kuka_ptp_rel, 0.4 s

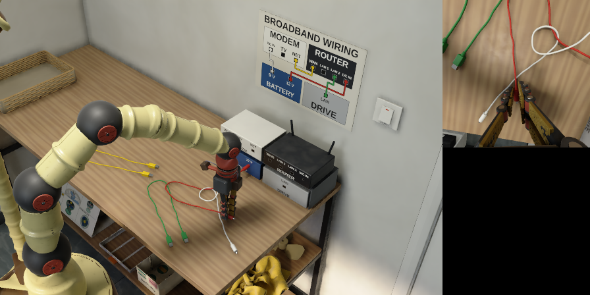R joints -2 5 37 84 0 54 59, 594 22 36, 0 -1 -100, 84 55 -1, 11. Torso joints 30. Camera 24 -1048 1277, 36 69 -62, 89 -45 0

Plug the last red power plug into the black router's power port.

PTP_REL {A1 2.17, A2 3.48, A3 -5.24, A4 -6.85, A5 0.12, A6 8.42, A7 -22.24}
GRIP(0.0)
